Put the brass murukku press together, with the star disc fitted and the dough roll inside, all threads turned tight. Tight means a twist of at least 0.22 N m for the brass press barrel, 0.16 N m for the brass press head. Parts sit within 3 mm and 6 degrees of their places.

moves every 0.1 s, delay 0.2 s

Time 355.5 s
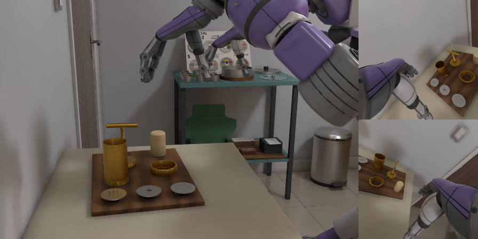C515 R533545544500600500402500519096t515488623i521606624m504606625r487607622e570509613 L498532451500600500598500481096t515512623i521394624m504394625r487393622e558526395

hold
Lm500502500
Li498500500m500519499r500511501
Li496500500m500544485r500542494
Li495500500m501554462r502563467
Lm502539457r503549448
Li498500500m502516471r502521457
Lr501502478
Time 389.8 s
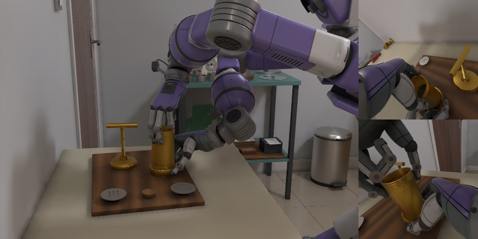C515 R490600500436563456444501583045t515505625i515586625m506544573r490540565e540537565 L489578499500600500546500589051t516487624i524420625m506421625r490457556e526506457

Rt502531496i503469495m500500497r500500497 L499500501500555500500
Rm500500497r500500497 L499500501501556500500
Rm500500497r500500497 L500500501501555500500e517509452
L500500501501555500500e518517452
Rt501530496m500500497r500501497 L500500501501550500500
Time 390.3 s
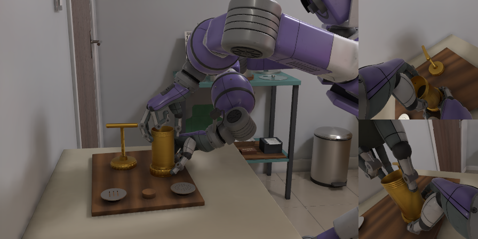C515 R490600500436563456444501583043t515506625i515586625m506544567r490540560e540537565 L489578499500600499600500500051t514487624i524420625m506421625r490457556e533509429

L500500500501548500500
L500500501501545500500
Rm500501498r500501499 L499500501501541500500
L499500501500539501500
L499500501500541501500e494523501
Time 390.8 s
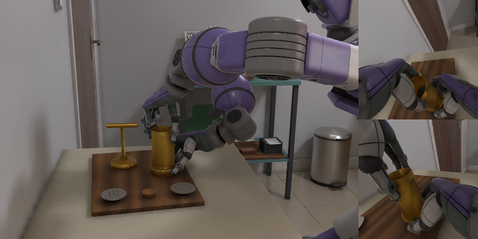C515 R490600500436563456444501583043t515506625i515586625m506544564r490541557e540537565 L489578499501600500567500426051t514487624i524420625m505421625r490457556e538516415

Rr500501499e500502500 L500500502500543500500e490535506
L500500501500545500500e485535515
L500500501500550500500
L501500501500553500500
L501500502500556500500
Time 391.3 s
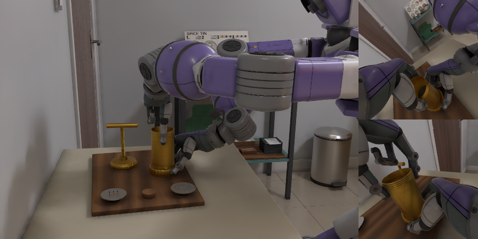C515 R490600500436563456444501583044t515507625i515586625m506545563r490543556e540538565 L488578499500600500495500400051t515487624i524420625m506421625r490457556e533530421

L501500502500551500500
L502500502500542500500e485498541
L502500501499530500500
L502500501499515500500
L501500501
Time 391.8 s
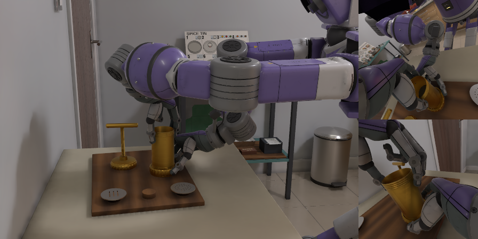C515 R490600500436563456444501583044t515507625i515586625m506545563r490543556e540538565 L489578500500600501425500434051t515488624i524420625m506422625r490457556e524533440

L501500501499501499500
hold
hold
Lt499481497i499508499m500508498
L501501501499501500500t500497500i500501500m500501500
